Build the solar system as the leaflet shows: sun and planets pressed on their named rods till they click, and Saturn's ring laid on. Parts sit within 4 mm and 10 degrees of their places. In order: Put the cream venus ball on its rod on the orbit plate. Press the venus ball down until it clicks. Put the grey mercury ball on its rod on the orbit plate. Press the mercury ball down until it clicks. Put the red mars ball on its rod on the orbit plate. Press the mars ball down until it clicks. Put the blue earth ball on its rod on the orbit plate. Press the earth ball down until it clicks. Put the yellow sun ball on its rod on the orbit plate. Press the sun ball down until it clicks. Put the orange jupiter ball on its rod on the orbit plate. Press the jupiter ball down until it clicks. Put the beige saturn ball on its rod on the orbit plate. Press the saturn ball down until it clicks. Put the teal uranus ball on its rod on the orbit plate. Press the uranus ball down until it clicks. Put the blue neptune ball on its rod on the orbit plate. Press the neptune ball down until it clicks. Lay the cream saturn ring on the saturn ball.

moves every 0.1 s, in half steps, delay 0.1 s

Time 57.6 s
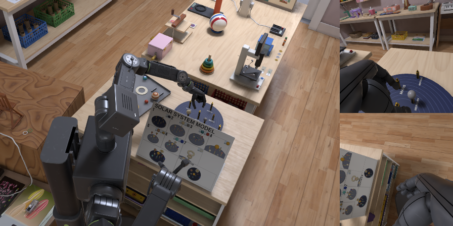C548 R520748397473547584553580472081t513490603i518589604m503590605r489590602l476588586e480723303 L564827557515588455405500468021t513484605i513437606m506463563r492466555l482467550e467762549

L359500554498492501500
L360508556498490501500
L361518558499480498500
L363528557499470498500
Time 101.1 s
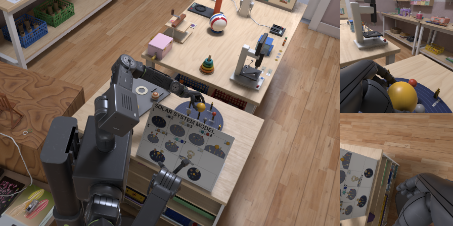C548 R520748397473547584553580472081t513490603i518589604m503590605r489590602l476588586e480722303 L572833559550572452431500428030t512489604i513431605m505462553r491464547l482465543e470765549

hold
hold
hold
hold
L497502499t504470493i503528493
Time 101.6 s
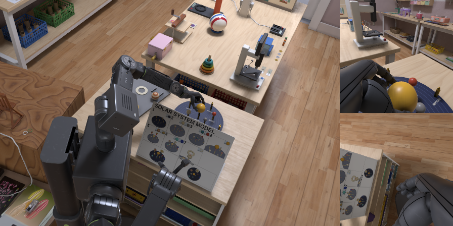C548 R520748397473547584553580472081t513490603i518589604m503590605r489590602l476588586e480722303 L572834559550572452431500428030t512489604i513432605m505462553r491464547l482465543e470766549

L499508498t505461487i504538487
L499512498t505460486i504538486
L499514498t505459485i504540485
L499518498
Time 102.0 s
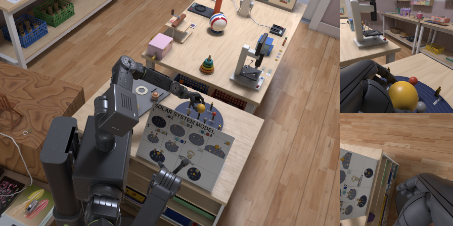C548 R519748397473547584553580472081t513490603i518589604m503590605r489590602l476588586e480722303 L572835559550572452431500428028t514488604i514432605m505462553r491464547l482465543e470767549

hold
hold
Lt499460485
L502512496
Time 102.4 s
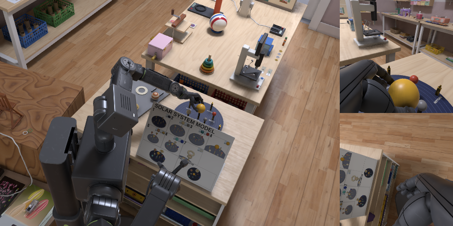C548 R519748396473547584553580472081t513490603i518589604m503590605r489590602l476588586e480722303 L571836559550572452431500428027t519487604i511433605m505462553r491464547l482465543e470769549

L502514496t496460485
hold
hold
Lt503466487
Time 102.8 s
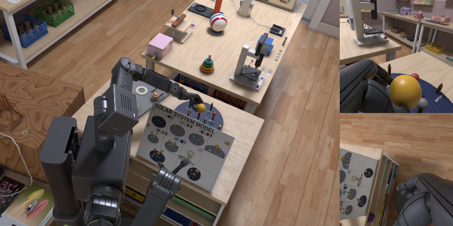C548 R519748397473547584553580472081t513490603i518589604m503590605r489590602l476588586e480722303 L571838560550572452431500428021t511483604i511436605m505462553r491464547l482465543e470769549

hold
hold
L504502495
hold
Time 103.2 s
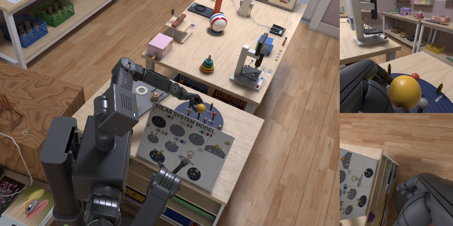C548 R519748397473547584553580472081t513490603i518589604m503590605r489590602l476588586e480722303 L571838559550572452431500428021t510483604i511436605m505462553r491464547l482465543e470769549

hold
hold
L504498495
L504496495
L504494495
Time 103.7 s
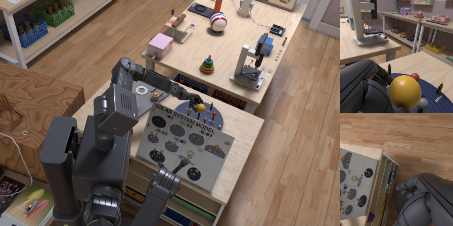C548 R519748397473547584553580472081t513490603i518589604m503590605r489590602l476588586e480722303 L571837559550572452431500428021t510483604i511436605m505462553r491464547l482465543e471769549

L504492495
Lt507465486
hold
hold
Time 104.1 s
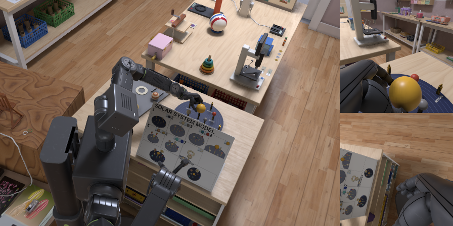C548 R520748397473547584553580472081t513490603i518589604m503590605r489590602l476588586e480722303 L571837559550572452431500428021t509483604i511437605m505462553r491464547l482465543e471768549

hold
L501498497
L499498498
L497498499
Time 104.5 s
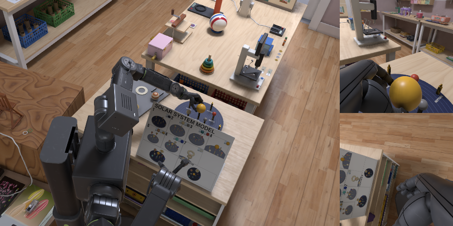C548 R520748397473547584553580472081t513490603i518589604m503590605r489590602l476588586e480722303 L571837559550572452431500428022t509483604i512437605m505462553r491464547l482465543e470768549

Lt508464486
hold
Lt506471491i505528491m500500499
hold
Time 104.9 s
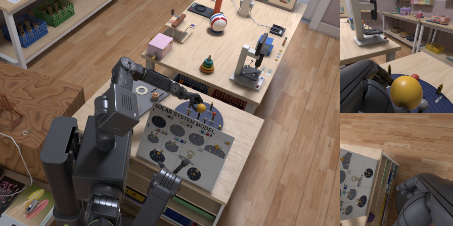C548 R520748397473547584553580472081t513490603i518589604m503590605r489590602l476588586e480722303 L571837560550572452431500428022t512484604i512437605m505462553r491464547l482465543e470769549

Lt503478495i504521495
hold
Lt503474492i502525492
Lt502486497i501513497
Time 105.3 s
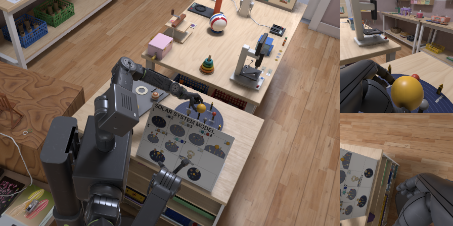C548 R520748397473547584553580472081t513490603i518589604m503590605r489590602l476588586e480722303 L571837560550572452431500428022t512484604i513437605m505462552r491464547l482465543e470769549

Lt501500500i501500500
Lt500501500i501499500
Lt500501500i500499500
Lt500501500i500499500
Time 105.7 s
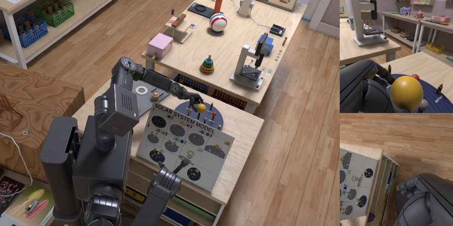C548 R520748397473547584553580472081t513490603i518589604m503590605r489590602l476588586e480722303 L571837560550572452431500428026t511487604i513434605m505462552r491464547l482465543e470769549

Lt500502500i500498500
Lt501510499i500491500m500501504r500501503l500500502
Lt501512499i499487500m500502506l500501503
Lt501509500i499491500m500501507r500501506l500502505
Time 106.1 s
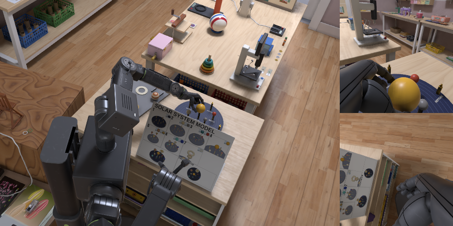C548 R520748397473547584553580472081t513490603i518589604m503590605r489590602l476588586e480722303 L571837560550572452431500428038t512495604i513426605m505464556r491465549l482466544e470769549

Lt501503501i500498500m500500505r500501504
L499494498i500502500m500499504r500500503l500500502
L501488494t500499500r500500502l501500501
L505484492m500500502l501500501
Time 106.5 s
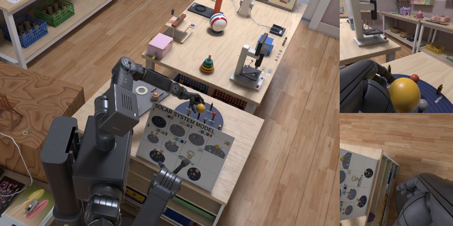C548 R520748397473547584553580472081t513490603i518589604m503590605r489590602l476588586e480722303 L571836559550572452431500428042t513498605i513424605m505463561r491466553l482467548e470768549

L505482490
L505486492r500500501l500500501
L501490494l500500501
hold
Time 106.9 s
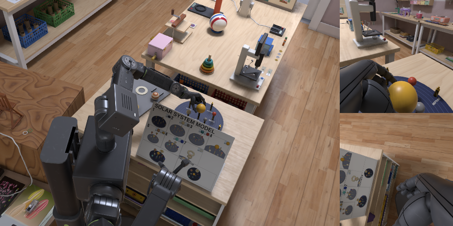C548 R520748397473547584553580472081t513490603i518589604m503590605r489590602l476588586e480722303 L572834558550572452431500428041t513497604i513424605m505464562r491466555l482467549e471766549

hold
hold
hold
L497484499m499500500
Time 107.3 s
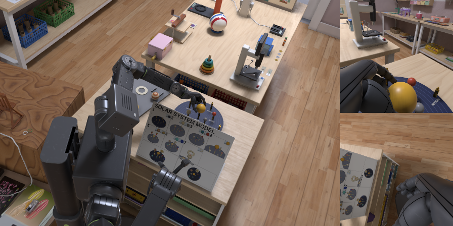C548 R520748397473547584553580472081t513490603i518589604m503590605r489590602l476588586e480722303 L572834558550572452431500428041t513497604i513424605m505464562r491466555l482467550e471766549

L497472499t500497500i500504500
L496460498t500495500i500506500
L497456492i500506500
L499460491t500495500i500506500m501500500
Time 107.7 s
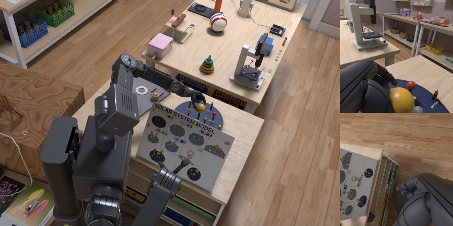C548 R520748397473547584553580472081t513490603i518589604m503590605r489590602l476588586e480722303 L572829558550572452431500428035t513493604i513429605m504464562r491466555l482467550e470762549

L499468491i500505500
L498478494t500496500i500505500
Lt500496500i500505500
L498492497t500496500i500505500e503490498
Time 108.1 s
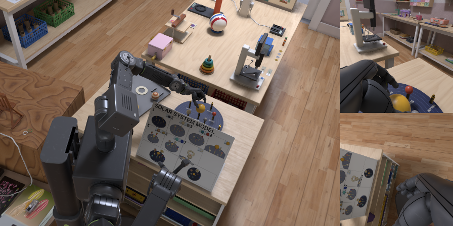C548 R520748397473547584553580472081t513490603i518589604m503590605r489590602l476588586e480722303 L572825558550572452431500428027t512489604i513436605m505464562r491466555l482467550e469760549

L498494497t500496500i500505500
Lt500496500i500504500
Lt500496500i500504500
Lt500496500i500504500
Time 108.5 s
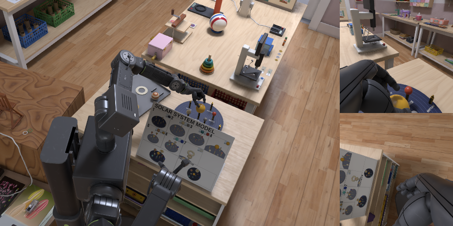C548 R520748397473547584553580472081t513490603i518589604m503590605r489590602l476588586e480723303 L572825557550572452431500428019t513484604i513441605m506464562r491466555l482467550e470759549

Lt500496500i500504500
Lt500496500i500505500
Lt500496500i500505500
Lt500496500i500505500
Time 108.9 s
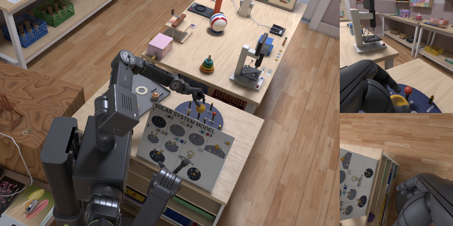C548 R520748397473547584553580472081t513490603i518589604m503590605r489590602l476588586e480723303 L572825557550572452431500428012t513480604i513447605m506464562r491466555l482467550e470759549

L497500499t500496500i500505500
Lt500496500i501505500
L497502499t500496500i501505500
Lt500496500i501505500
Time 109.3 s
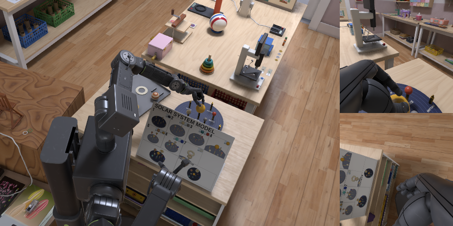C548 R520748397473547584553580472081t513490603i518589604m503590605r489590602l476588586e480723303 L572825558550572452431500428005t513475604i514452606m506464562r491466555l482467550e470759549

L498502497t500496500i501505500
Lt499496500i500504499
Lt500495500i500503499
Lt500495500
